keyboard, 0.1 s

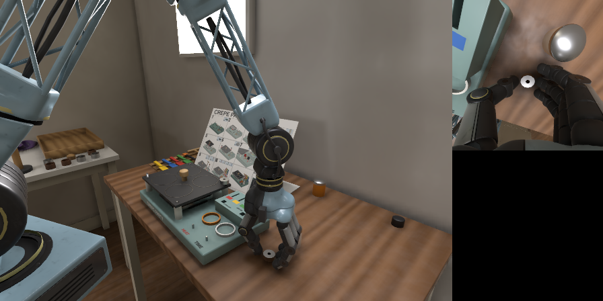R 92 455 525, 2 100 -1, 92 -2 -39, 32, tips 0 -29 176, 30 26 178, 0 26 178, -30 26 178. Base. Camera 484, -1 34 94, 100 3 0

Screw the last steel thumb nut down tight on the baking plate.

> f1 x3 index 0 2 0 middle 0 2 0 ring 0 2 0
